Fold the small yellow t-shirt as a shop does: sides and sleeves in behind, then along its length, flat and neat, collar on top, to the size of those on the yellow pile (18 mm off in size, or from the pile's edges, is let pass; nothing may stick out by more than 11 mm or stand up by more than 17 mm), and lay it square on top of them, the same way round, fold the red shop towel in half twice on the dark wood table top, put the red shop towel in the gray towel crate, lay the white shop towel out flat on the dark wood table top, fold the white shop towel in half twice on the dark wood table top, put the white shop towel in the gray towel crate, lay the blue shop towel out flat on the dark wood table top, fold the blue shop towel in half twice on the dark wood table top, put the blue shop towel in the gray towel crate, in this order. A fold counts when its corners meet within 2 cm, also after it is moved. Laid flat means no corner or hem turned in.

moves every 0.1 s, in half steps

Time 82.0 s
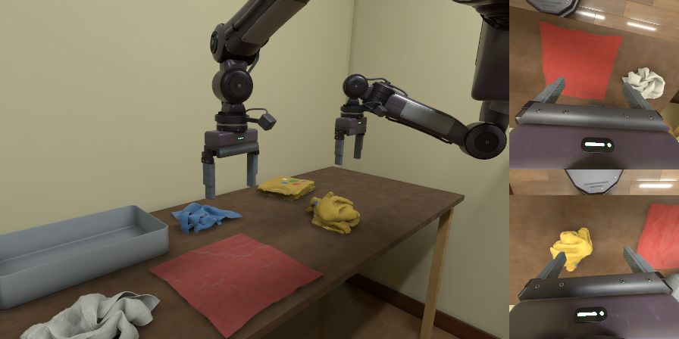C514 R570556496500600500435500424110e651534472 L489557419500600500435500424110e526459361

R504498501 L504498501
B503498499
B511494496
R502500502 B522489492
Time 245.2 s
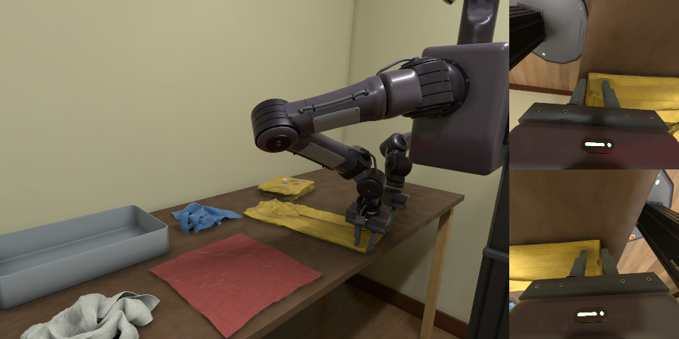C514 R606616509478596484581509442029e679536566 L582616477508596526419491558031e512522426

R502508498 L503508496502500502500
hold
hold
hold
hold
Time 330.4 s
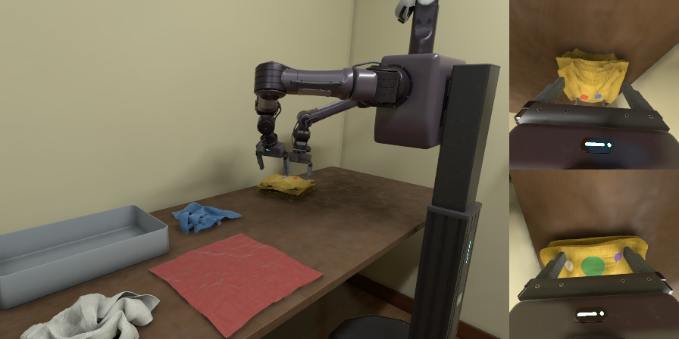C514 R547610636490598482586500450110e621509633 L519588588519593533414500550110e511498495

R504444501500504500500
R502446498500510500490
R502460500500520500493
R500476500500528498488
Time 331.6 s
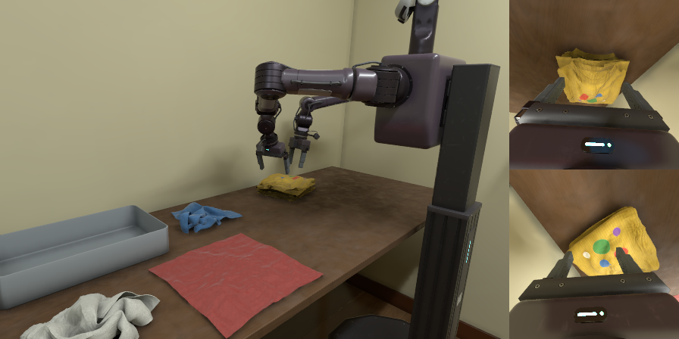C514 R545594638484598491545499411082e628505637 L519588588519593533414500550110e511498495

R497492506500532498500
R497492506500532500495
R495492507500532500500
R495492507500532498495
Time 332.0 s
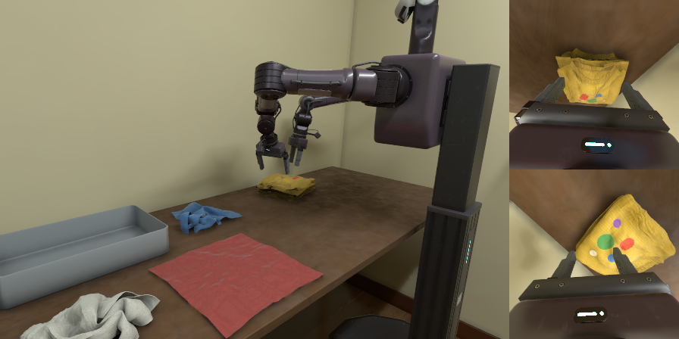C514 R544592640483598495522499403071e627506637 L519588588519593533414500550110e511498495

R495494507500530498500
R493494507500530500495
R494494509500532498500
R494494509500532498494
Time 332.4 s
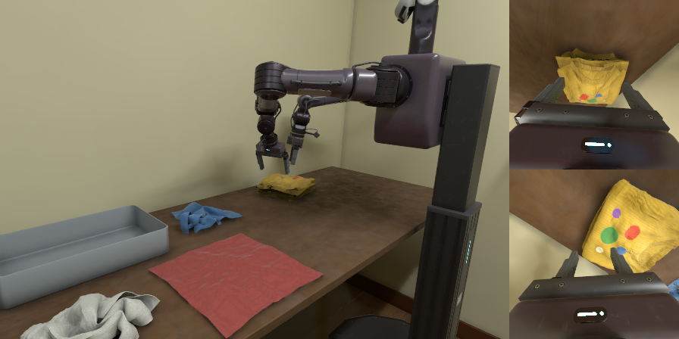C514 R542591641484599498502498400061e625506635 L519588588519593533414500550110e511498495

R492496509500532498500
R492498511500532498495
R492496511500532500500
R492496511502532500495
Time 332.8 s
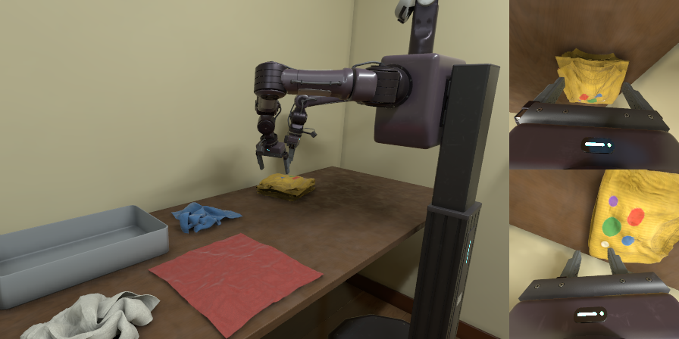C514 R539591644485599503474499403050e622507633 L519588588519593533414500550110e511498495

R490498510502530498500
R490498508500530498497
R495498507500526498500
R497498506500518500500
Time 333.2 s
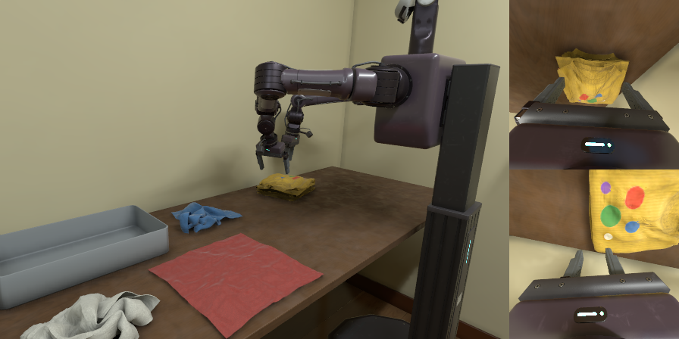C514 R537590646488599506453500412042e617508629 L519588588519593533414500550110e511498495

hold
R504498501500502500500
hold
hold
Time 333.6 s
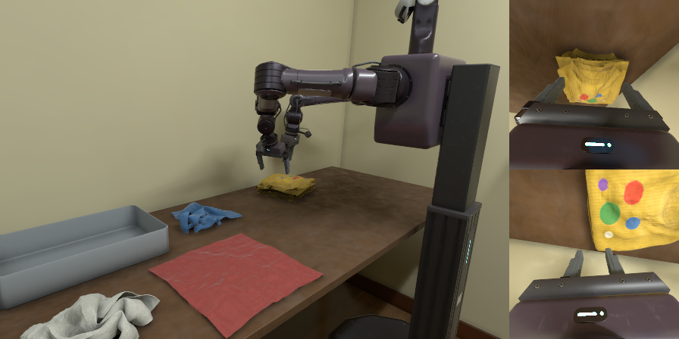C514 R536590647488599507450500413042e616508629 L519588588519593533414500550110e511498495

hold
hold
R502514498500500500497
R500532498
R501548496
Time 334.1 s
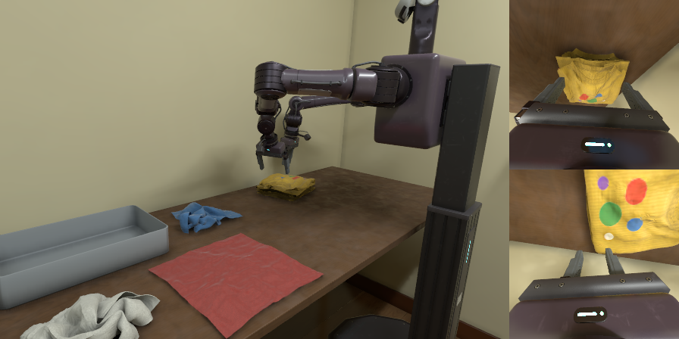C514 R536595647488599506450500413039e615510627 L519588588519593533414500550110e511498495

R501556496
R502552498502500502497
R504544499
R504536499
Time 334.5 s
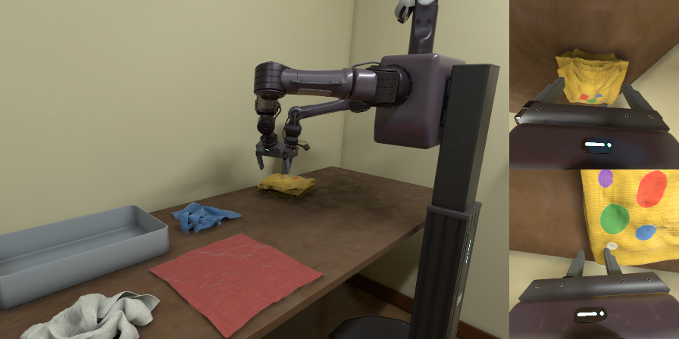C514 R535607647488599507450500414036e613515624 L519588588519593533414500550110e511498495

R505530497
R504518499500500500500
R506510499
hold
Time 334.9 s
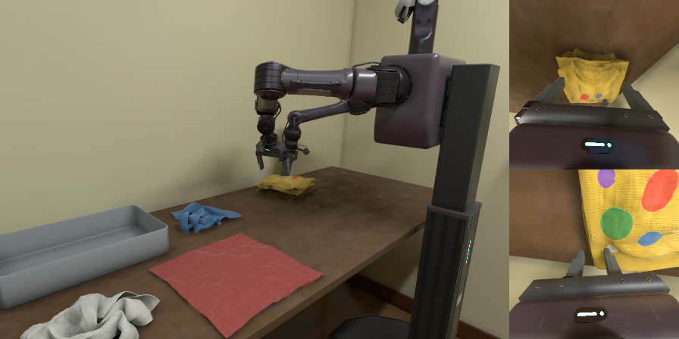C514 R535611646488599507450500413036e612518622 L519588588519593533414500550110e511498495

hold
hold
R504500499500500500491
hold
hold
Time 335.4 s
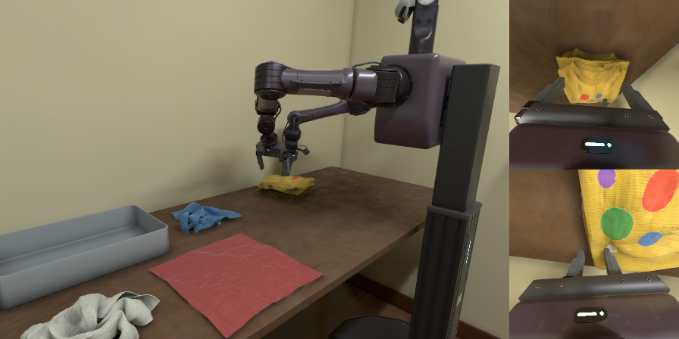C514 R535611647488599507450500413036e611518621 L519588588519593533414500550110e511498495

hold
R506498499500500500490
R507498497
R503498494500500500491
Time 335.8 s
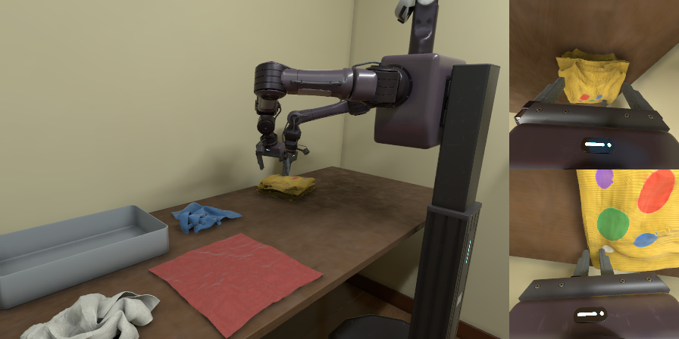C514 R535611646488599507450500413018e611518621 L519588588519593533414500550110e511498495

R502498492
R502498490500500500495e491496492
R502498490 Le500494508
R502498492
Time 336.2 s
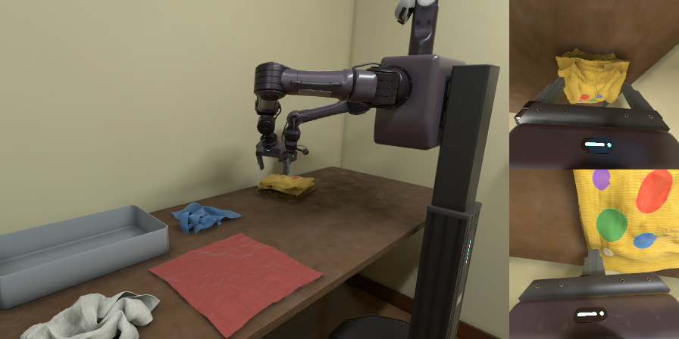C514 R534611645488599507450500413000e610517621 L519588588519593533414500550110e511497495

R500498490
R502500490
R502500492
hold
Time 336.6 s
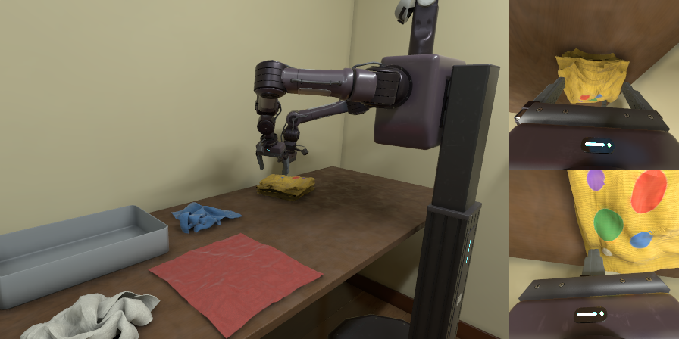C514 R533611644488599507450500413000e610517620 L519588588519593533414500550110e511497495

R505498497
R507498497
hold
hold
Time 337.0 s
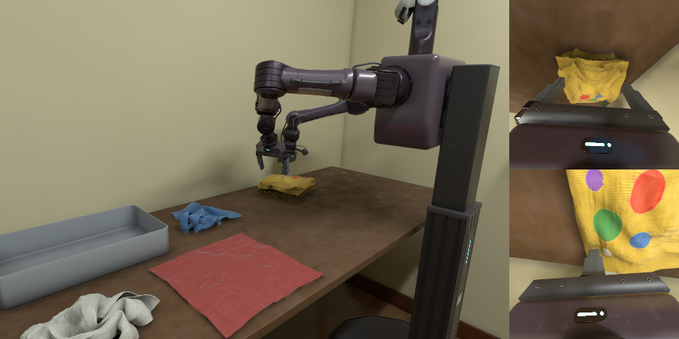C514 R533611644488599507450500413000e610517620 L519588588519593533414500550110e511497495

hold
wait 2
R509498498
hold
hold
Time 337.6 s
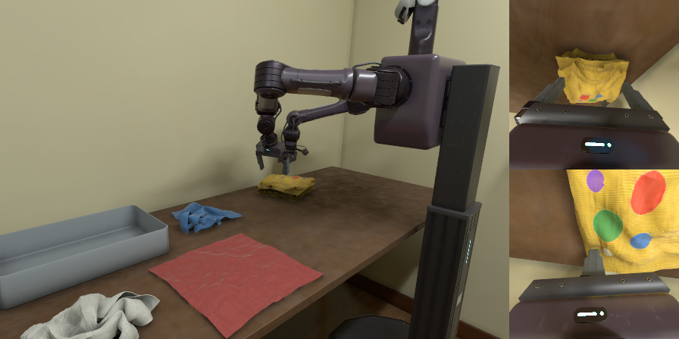C514 R534611644488599507450500413000e610517621 L519588588519593533414500550110e511497495

hold
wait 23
R505490497
R506482499500500502509
R506478499497500504500
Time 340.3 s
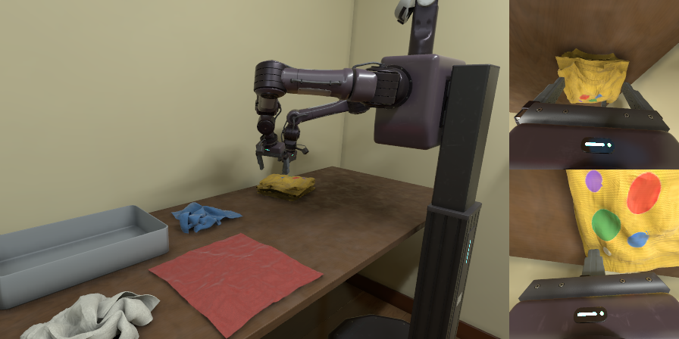C514 R534609643488599507450500413000e611516622 L519588588519593533414500550110e511497495

R506476501491500504520
R506480501482500511500
R509484506475500513517
R513488509473500515500
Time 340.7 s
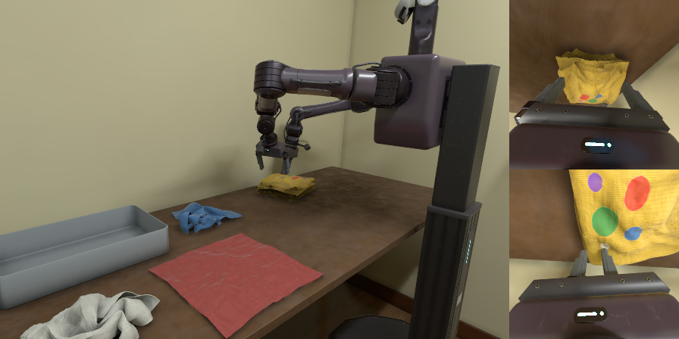C514 R534605644481598495451486414032e616516627 L519588588519593533414500550110e511497495

R512488512472500517506
R512492511477500514500
R511496508484500509500
R508498502493500505500
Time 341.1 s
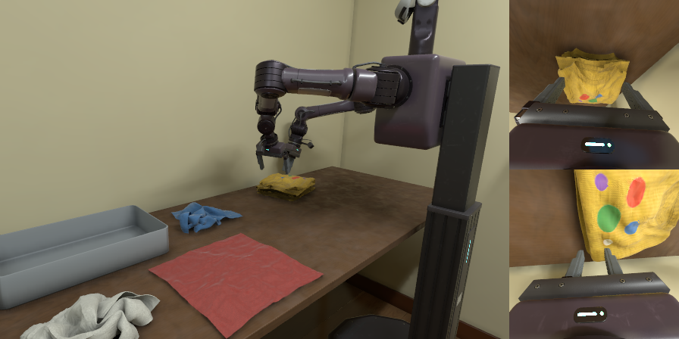C514 R536604647472593478453467418038e620517630 L519588588519593533414500550110e511497495

hold
hold
hold
R505504497
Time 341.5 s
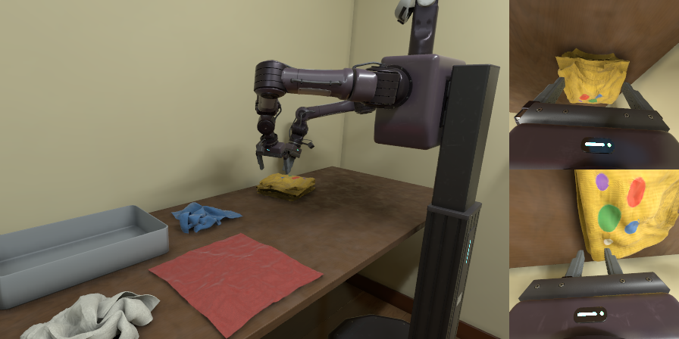C514 R536604647471593478453466419038e621517630 L519588588519593533414500550110e511497495

R505512497
R505518495
R505522495
R505526495
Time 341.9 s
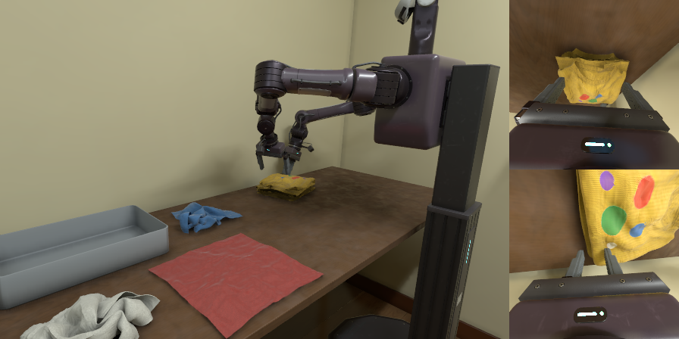C514 R536608647471593478453466419038e619519629 L519588588519593533414500550110e511497495

R505526497
R503520496
R503514496
R507506495
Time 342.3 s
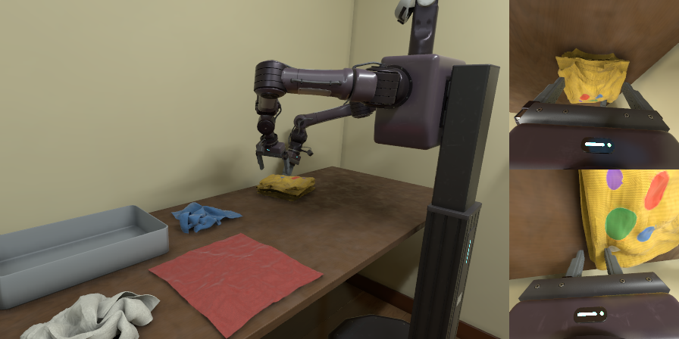C514 R535613647471593478453466419038e616521625 L519588588519593533414500550110e511497495

hold
hold
hold
hold
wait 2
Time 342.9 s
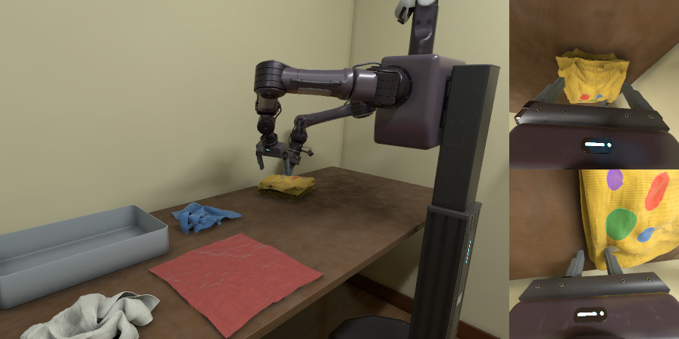C514 R535613647471593478453466419038e616522625 L519588588519593533414500550110e511497495

R507498497500500500490
hold
R505498495
hold
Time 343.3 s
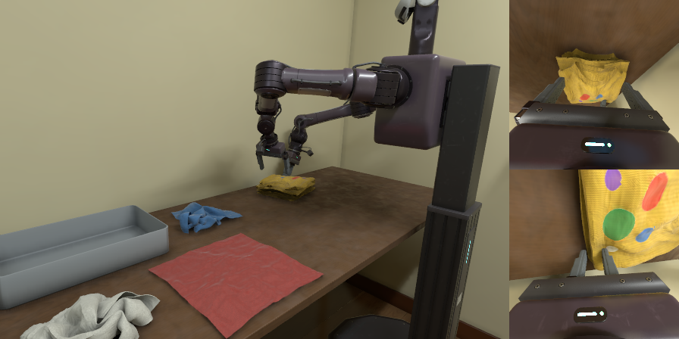C514 R535613647471593477453466419028e616522625 L519588588519593533414500550110e511497495

R505500495500500500491
R505498493
R504496491500500500490
R504498491
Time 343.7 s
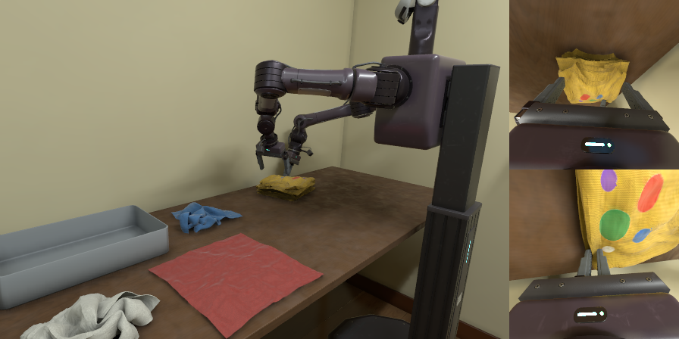C514 R535612646471593477453465419010e616522625 L519588588519593533414500550110e511497495

R502498490500500500495
R502496490500500500495
R502496490
R502496488
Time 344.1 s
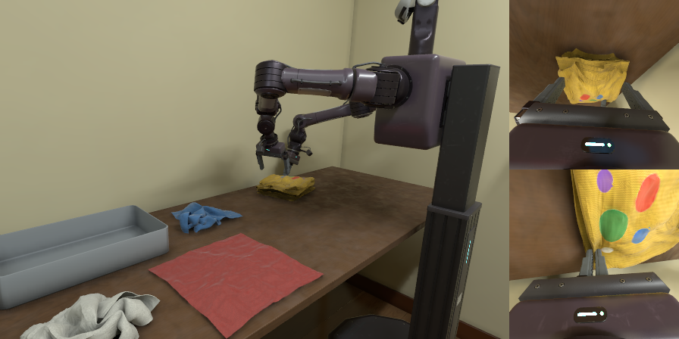C514 R534612645471593477453466419005e615521624 L519588588519593533414500550110e511497495

R502496488
R505496493500500500490
R505498493
R505498495
hold
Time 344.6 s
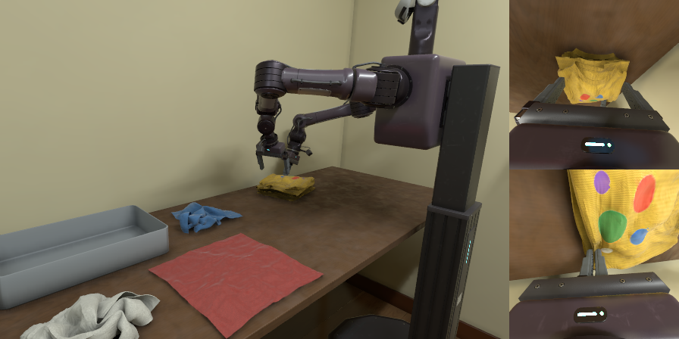C514 R534612644472593477453466419004e615521625 L519588588519593533414500550110e511497495

hold
hold
R507498497
R508496500
R511494504
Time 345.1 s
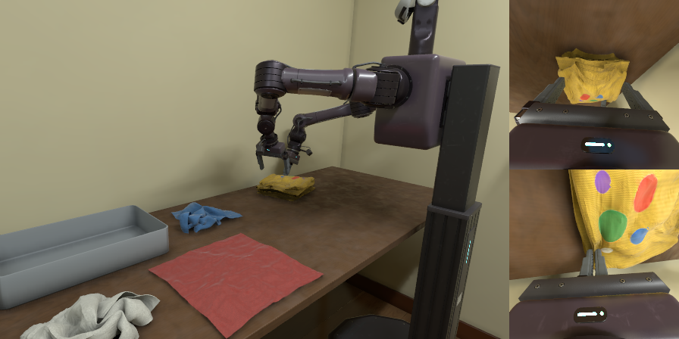C514 R534612644472593477453466419004e615521625 L519588588519593533414500550110e511497495

R513492507
R513492509
R513492509
R513494507
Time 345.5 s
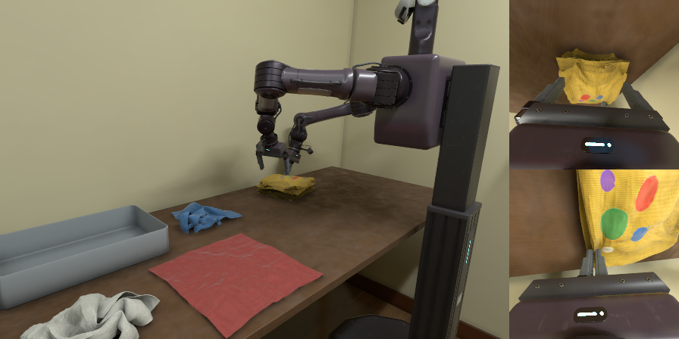C514 R535610647471593477453466419004e616521625 L519588588519593533414500550110e511497495

R511494504
hold
hold
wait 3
R507498495
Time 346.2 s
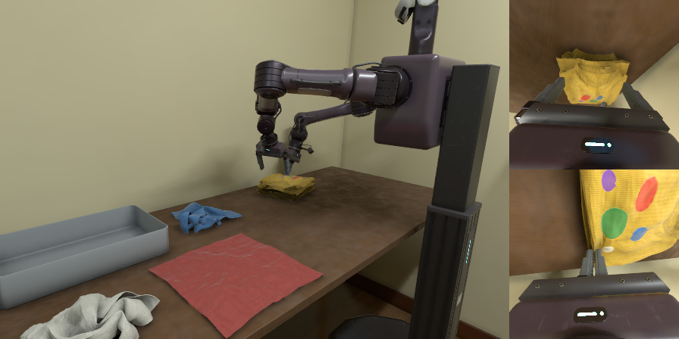C514 R536610648471593477453466419004e616520626 L519588588519593533414500550110e511497495

hold
R509496496
R507496495
hold
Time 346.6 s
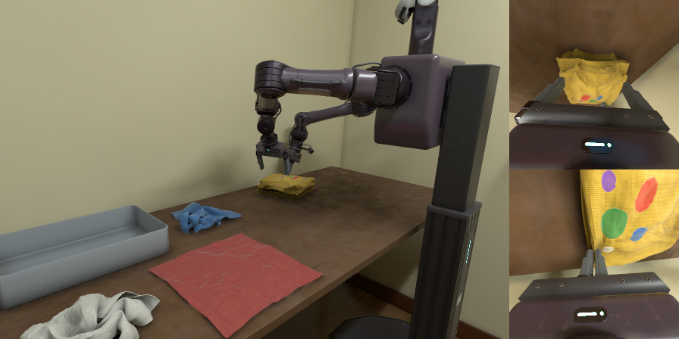C514 R536610647471593477453466419004e617520627 L519588588519593533414500550110e511497495

hold
hold
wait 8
R510498500
R512498502
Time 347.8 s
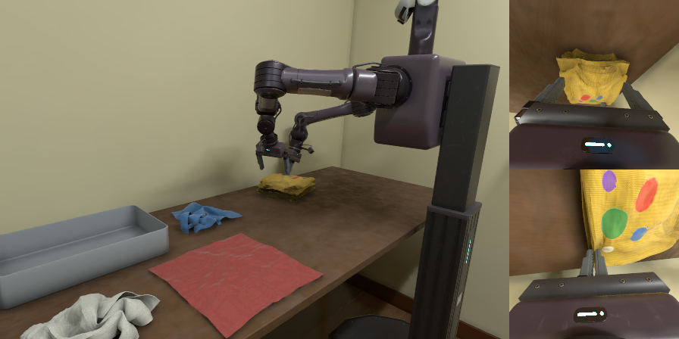C514 R536610648471593477453466419004e617520627 L519588588519593533414500550110e511497495

R513496505
R513496505
R513496505
R511498504
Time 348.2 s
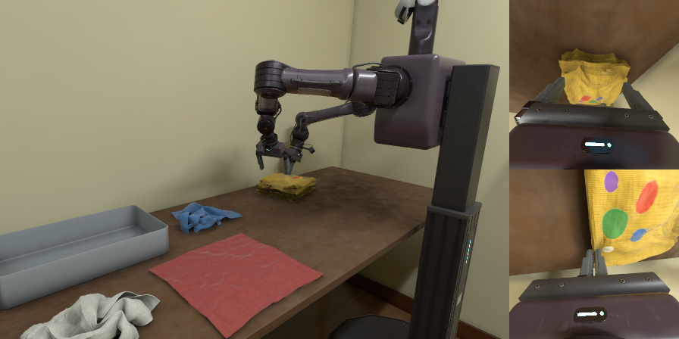C514 R538610650471593477453466419004e618520627 L519588588519593533414500550110e511497495

R510498502
hold
hold
R508498500500500502510
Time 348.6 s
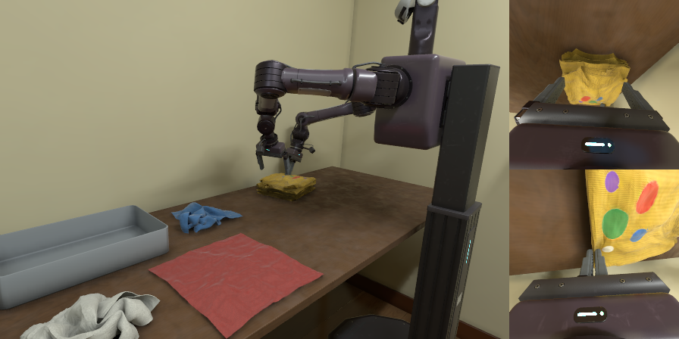C514 R538610650471593477453466419004e618520627 L519588588519593533414500550110e511497495

R510500502500500502522
R511500504
R510500502
R508498500
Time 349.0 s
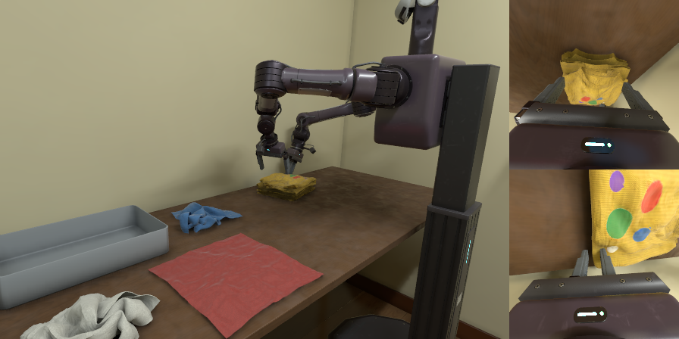C514 R539610652471593477453465419026e618520627 L519588588519593533414500550110e511497495

hold
R507498495
Re498498500
hold
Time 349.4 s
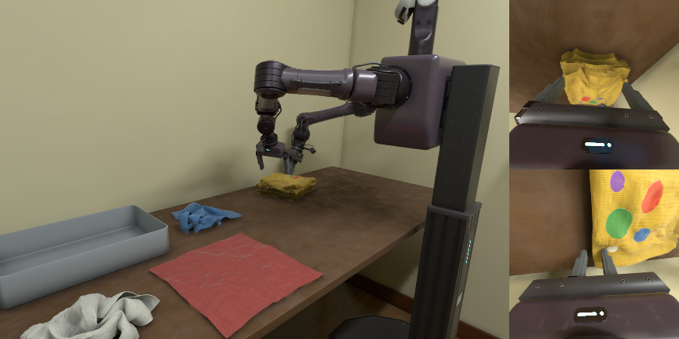C514 R539611652471593477453465419026e619520628 L519588588519593533414500550110e511497495

hold
hold
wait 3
R505498495
hold
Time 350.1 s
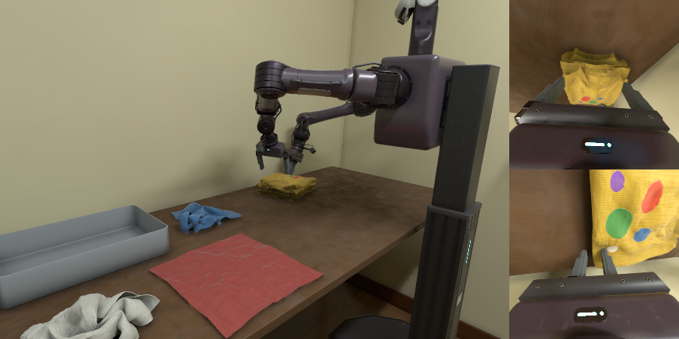C514 R539611652471593477453465419026e619520628 L519588588519593533414500550110e511497495

hold
hold
R512478500500500500503
R519456506502500500509
R521446506504492501500
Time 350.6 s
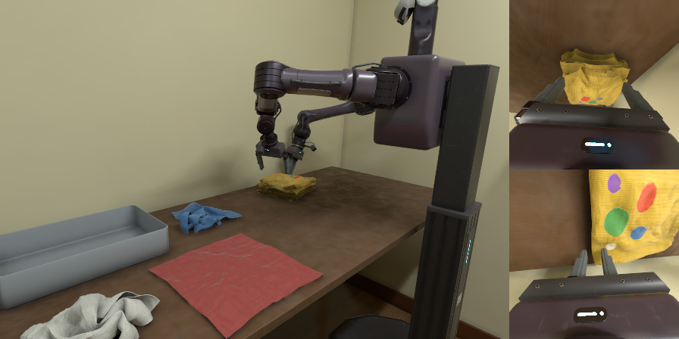C514 R540606652471593478453466419030e623518632 L519588588519593533414500550110e511497495

R520448500504484501513
R515454495506476501500
R512460492508472502508
R510464490509468504500
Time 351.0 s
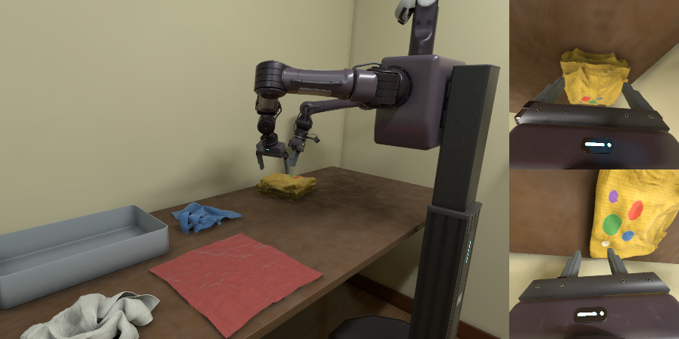C514 R543596652474594477468469410051e627513636 L519588588519593533414500550110e511497495

R512464492509468504508
R514468492510470502500
R512468490510470502508
R512470490509470504500
